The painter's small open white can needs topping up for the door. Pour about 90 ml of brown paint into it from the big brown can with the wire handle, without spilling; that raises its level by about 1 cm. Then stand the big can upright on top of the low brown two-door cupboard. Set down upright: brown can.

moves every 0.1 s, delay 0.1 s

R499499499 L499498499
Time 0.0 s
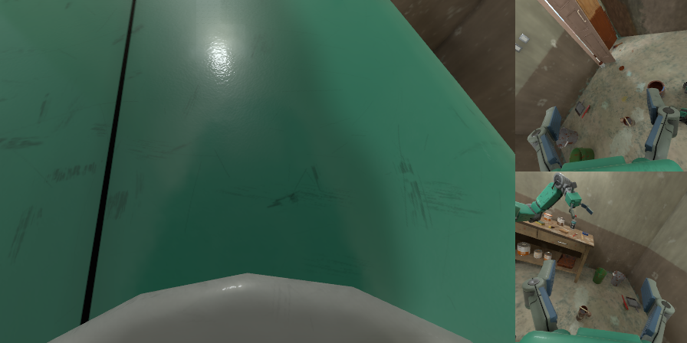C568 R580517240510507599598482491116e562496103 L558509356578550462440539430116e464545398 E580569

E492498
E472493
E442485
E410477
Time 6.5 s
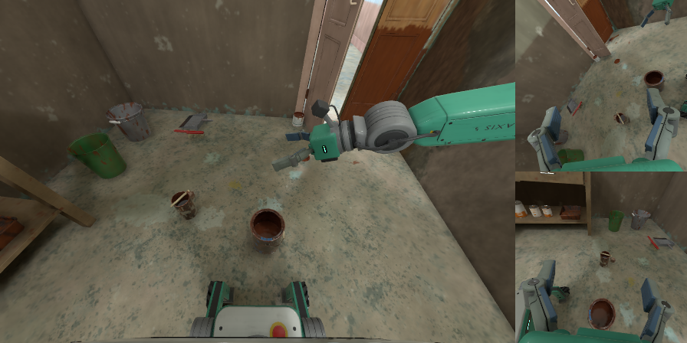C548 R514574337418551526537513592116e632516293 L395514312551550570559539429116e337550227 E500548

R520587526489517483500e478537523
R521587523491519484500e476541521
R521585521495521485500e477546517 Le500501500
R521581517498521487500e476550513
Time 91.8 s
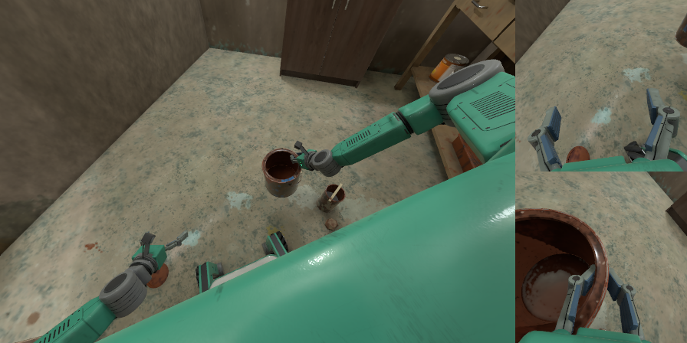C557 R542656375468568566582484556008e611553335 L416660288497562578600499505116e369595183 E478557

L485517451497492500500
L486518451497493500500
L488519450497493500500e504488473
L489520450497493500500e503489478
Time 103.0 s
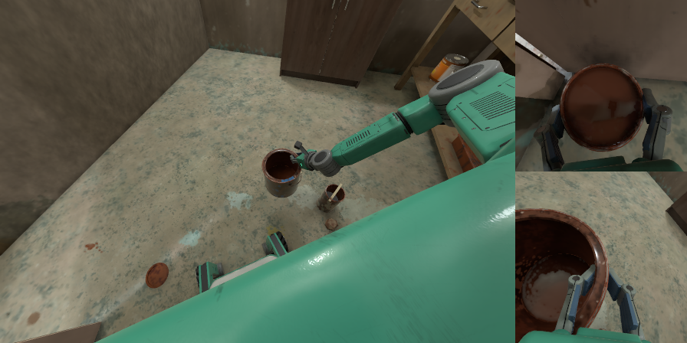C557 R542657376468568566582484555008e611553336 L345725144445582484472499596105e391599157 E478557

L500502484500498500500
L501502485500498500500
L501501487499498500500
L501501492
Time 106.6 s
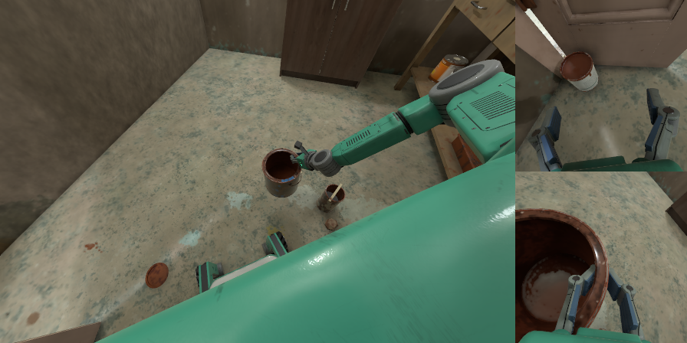C557 R542656376468568566582484555008e611553336 L377697167434572481472500596116e383584148 E478557

L510493512
hold
hold
L500500500
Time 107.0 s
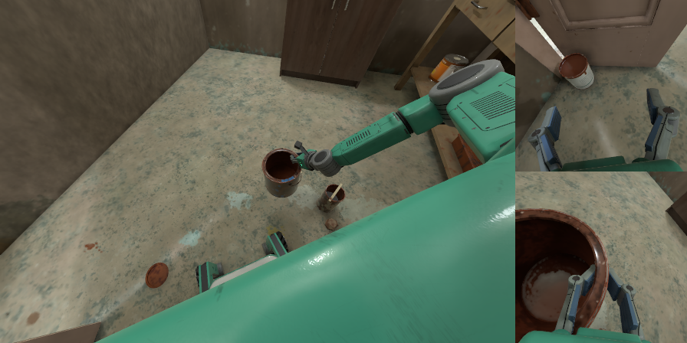C557 R542656376468568566582484555008e611553336 L382693172431570480473500596116e384586149 E478557

hold
hold
hold
B504499499
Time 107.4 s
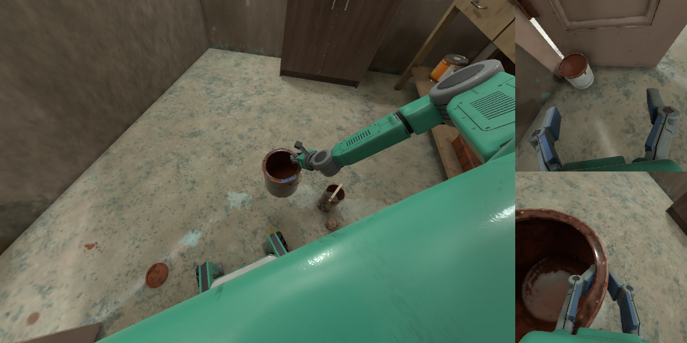C557 R542656376468568566582484555008e611553336 L382693172431570481473500596116e385587149 E478557

B513496499
B524492499
B534489498
B542486497
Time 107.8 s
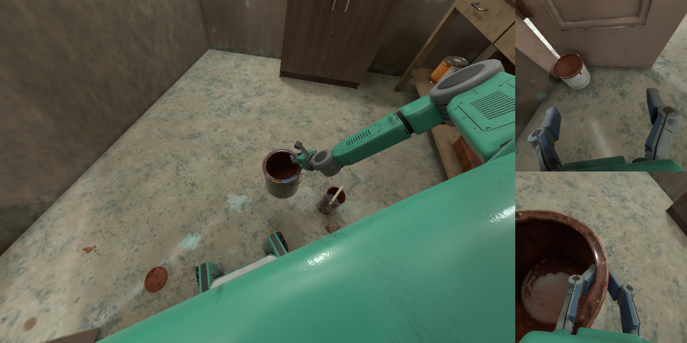C557 R542656376468568566581484556008e612553336 L382694173431570481473500596116e385587149 E478557

B550484496
L500498500 B556482496
B560481496
B563481496
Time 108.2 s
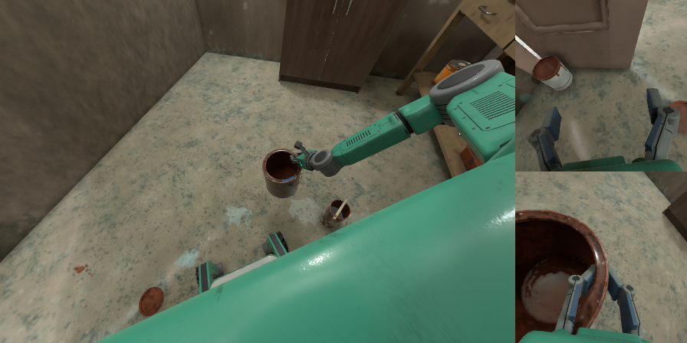C557 R542656376468568566582484556008e612553336 L382694173431570481473500596116e385587149 E478557

B563480496
B562480496
B559482496
B553484496
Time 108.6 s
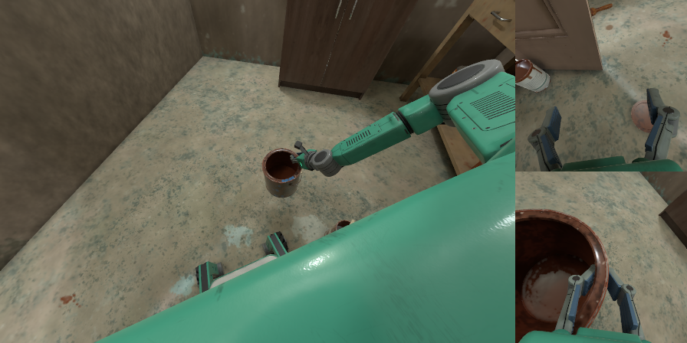C557 R542656376468568567582484555008e611553336 L382693172431570481473500596116e385587149 E478557

B546485496
B538488497
B529491498
B519494499
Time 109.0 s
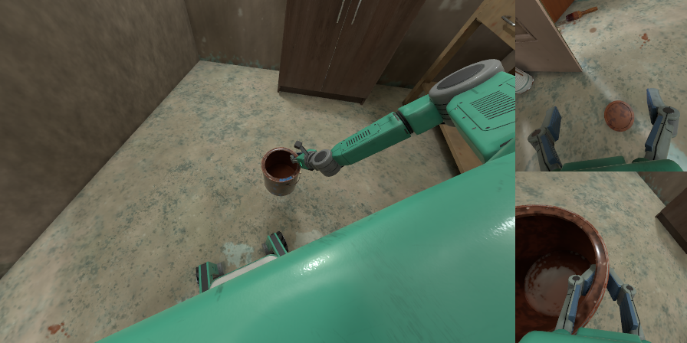C557 R542656376468568566582484555008e611553335 L382693172431570480473500596116e384586148 E478557

hold
B504500498
B508500495
B515500492
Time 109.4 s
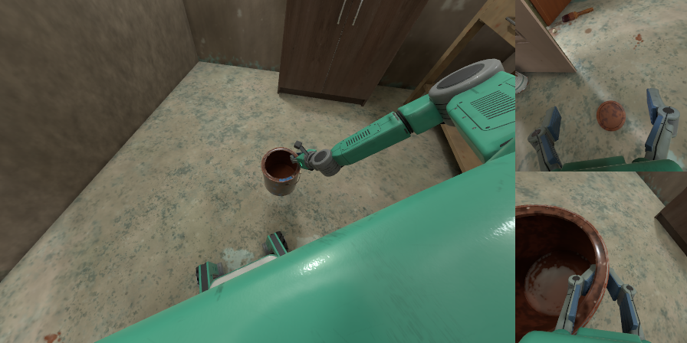C557 R541656376468568566582484555008e610553336 L382693172431570481473500596116e384587149 E478557

B522500488
B529500484
B536500481
B541500478
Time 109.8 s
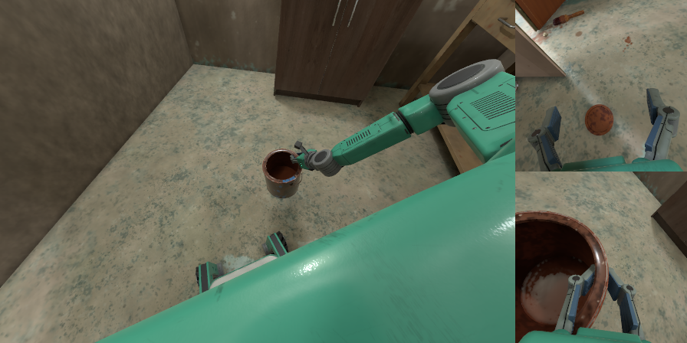C557 R542656376468568567582484556008e611553336 L382693173431570481473500596116e384586149 E478557

B547500475
B552500472
B557500469
B560500467
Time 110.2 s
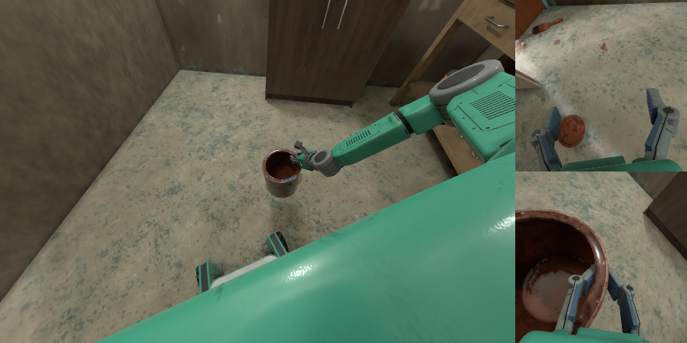C557 R542656376468568566582484555008e611553336 L382693172431570481473500596116e385586149 E478557

B564499465
B567499464
B570499462
B571499461
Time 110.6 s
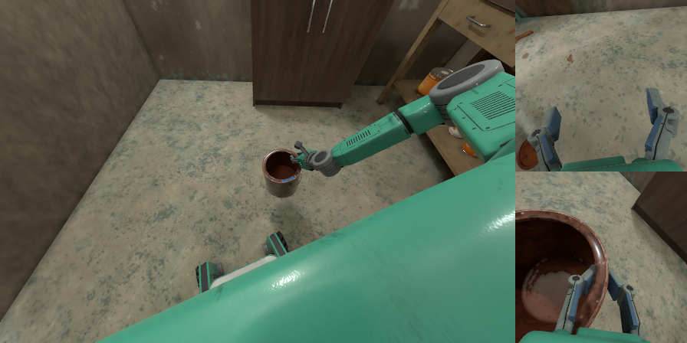C557 R542656376468568566582484555008e611553336 L382693173431570481473500596116e385586149 E478557

B572499461
B572499461
B572499461
B571499461
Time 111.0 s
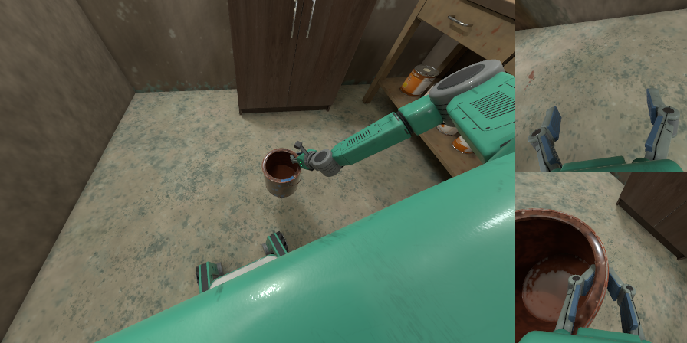C557 R542656376468568566582484555008e612553336 L382693172431570481473500596116e385586149 E478557

B569499462
B567499464
B565499465
B561500467
